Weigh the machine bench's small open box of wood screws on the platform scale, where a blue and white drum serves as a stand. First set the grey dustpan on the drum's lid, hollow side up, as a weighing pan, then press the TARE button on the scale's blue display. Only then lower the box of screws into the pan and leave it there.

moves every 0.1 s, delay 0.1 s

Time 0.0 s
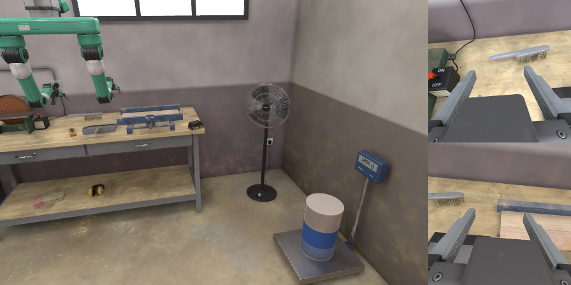C524 R295616789482554582598500522080e319597680 L197623767482554582598500522080e222597658

hold
R495505496499500500500 L500502497
R488513489497500501500 L500506492499500500500
R478525479494499502500 L500511485498500500500
R470535469492499503500 L500516478496500500500
R465541461490498503500 L501521472496500500500
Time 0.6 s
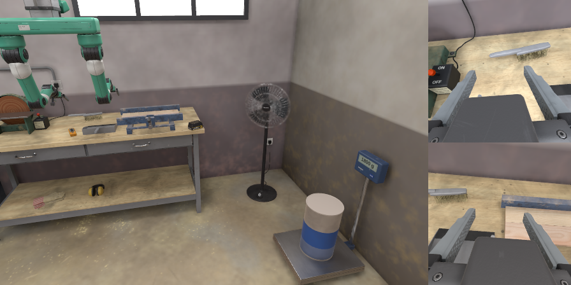C524 R291621785481557580598502522080e318597679 L197626764482555581598500522080e222598656

R463544456490499503500 L501523467495500500500
R465545452490499502500 L502525463495500499500
R468546449490499502500 L502524461494500499500
R471545446490498501500 L502524460494500499500
R475545444490498500500 L503522460494500499500
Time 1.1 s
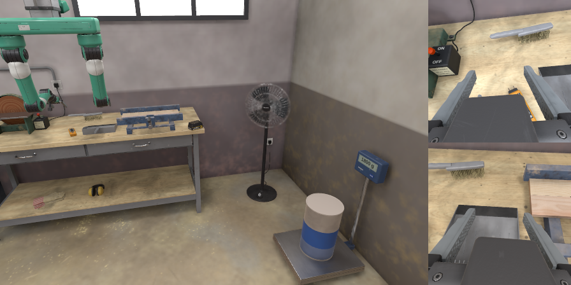C524 R277639767478566572597508522080e318600670 L198635751482561577598501522080e224600645

R479544443490498499500 L504521460494500499500
R483543441491498499500 L505520459494499499500
R487542440491498499500 L505518461495499500500
R492541440492498498500 L505516464495500500500
R496535446493498498500 L505512470
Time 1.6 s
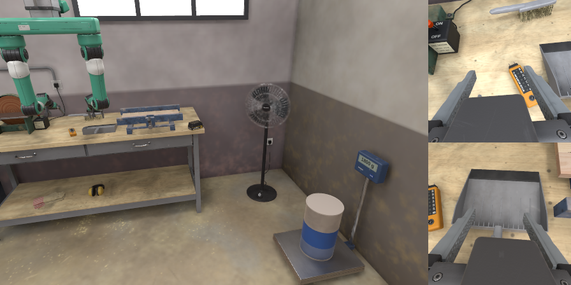C524 R269656744477575562597510523080e321601660 L200643735482567572598502522080e227601633

R499528456495499498500 L504509477497500499500
R501519469 L503506485498500499500
R501511483498499499500 L501503492
hold
hold
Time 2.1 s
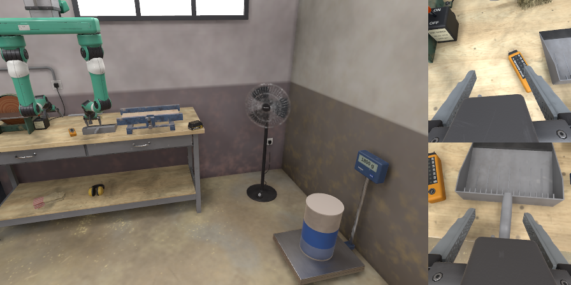C524 R269665729478579558597509524080e326601654 L201646727483569570598502522080e229601626

hold
R500501500
R501507503498501497500
R503516506496502495468
R504527512494502492500
R505534516493502491500
